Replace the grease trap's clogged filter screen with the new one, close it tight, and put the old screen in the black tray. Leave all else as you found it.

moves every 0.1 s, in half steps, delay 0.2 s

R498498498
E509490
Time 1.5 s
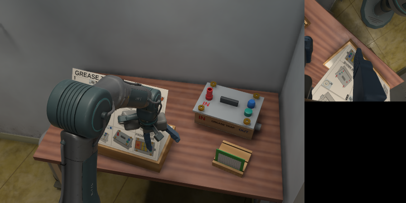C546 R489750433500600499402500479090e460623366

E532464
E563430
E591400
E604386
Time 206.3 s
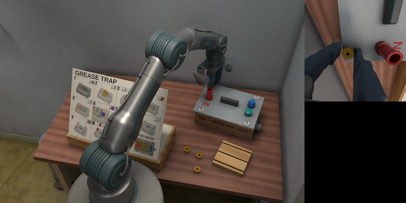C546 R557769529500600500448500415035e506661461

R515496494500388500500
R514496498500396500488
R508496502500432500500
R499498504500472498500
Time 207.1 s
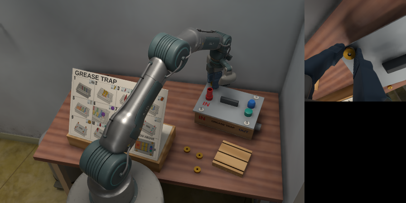C546 R561770529500600500530500405027e508663461

R484496496500608500500
R484496499502614502500
R484496502502614502500
R485496505501614502500
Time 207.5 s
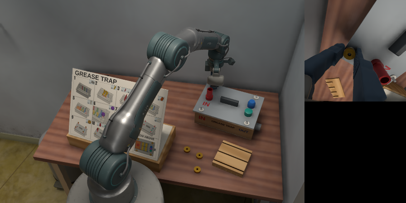C546 R559770529500600500467500405027e506662461

R488496507501612502500
R490496509501612501500
R492496511502612501500
R495496511502612501500
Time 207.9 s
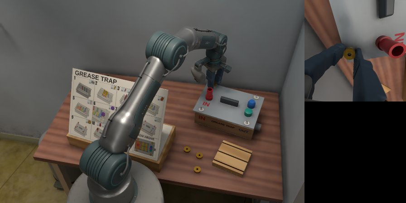C546 R557770531500600499406500466027e505662462

R497496512502612500500
R501496512502612500500
R504496512502612500500
R506496511503612501500
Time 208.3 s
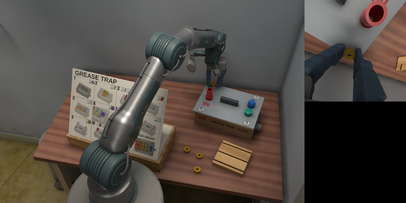C546 R556770534500600499406500534027e505664464

R509496506503612501500
R510496505501606499500
R506496502501570498500
hold
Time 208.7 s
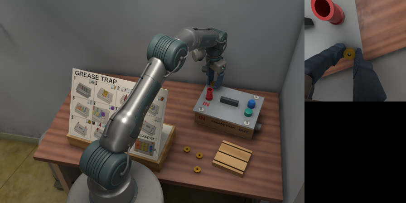C546 R558770536500600499463500593027e506666465

hold
hold
hold
R497496501500500500510
R497496503500500500508
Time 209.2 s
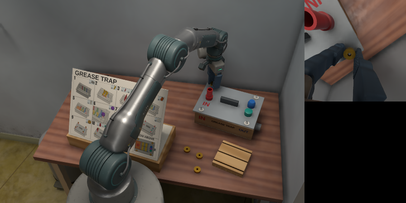C546 R558770536500600500468500595027e507666465

hold
R496498499500492500500
R493496496500456500500
R488496492500416500500
